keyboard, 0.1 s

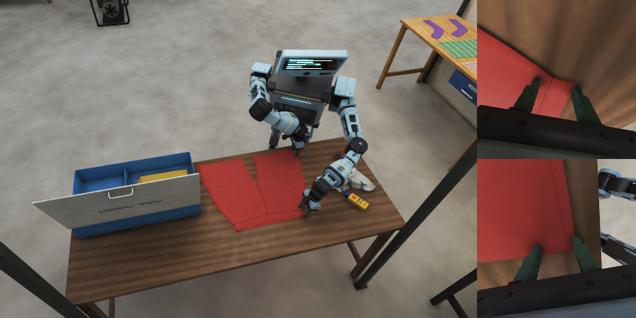R 394 1473 1356, 1 100 0, -24 0 97, 50. L 385 1472 924, -33 94 -8, 24 0 -97, 52. Base. Camera 1488, 2 75 66, 100 -3 0

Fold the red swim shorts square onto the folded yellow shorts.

R> x4 L> r1 x6
